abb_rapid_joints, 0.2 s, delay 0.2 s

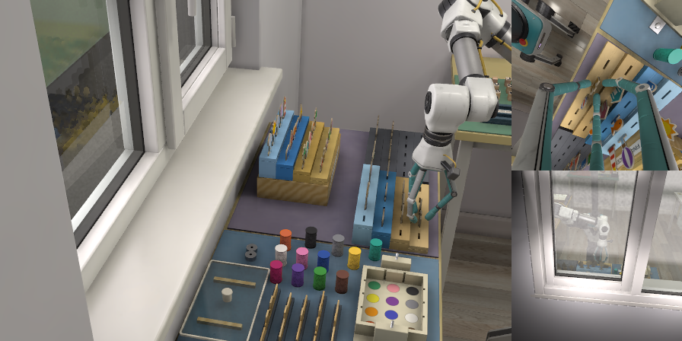R joints 147 10 -97 122 116 -75 100, 479 111 26, 5 -2 -100, 99 10 5, 26, tips 0 -20 199, 17 10 200, -17 9 200. Torso joints 95. Base. Camera 453 1395 937, 26 -80 -54, -95 -31 0
MoveAbsJ [146.5,10.3,-97.3,121.7,116.1,-75.0,99.7], vmax, fine, tool0;
g_MoveTo 26.2;
Set_thumb [0.0,-19.5,199.1];
Set_index [17.2,9.6,199.7];
Set_middle [-16.7,9.5,199.7];
Set_torso [94.9];
Set_base [0.0,0.0,0.0];

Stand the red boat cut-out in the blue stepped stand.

MoveAbsJ [148.8,17.9,-93.8,120.1,121.0,-81.8,92.6], vmax, fine, tool0;
g_MoveTo 26.6;
Set_thumb [0.0,-19.5,199.2];
Set_index [17.6,9.6,199.8];
Set_middle [-17.0,9.8,199.8];
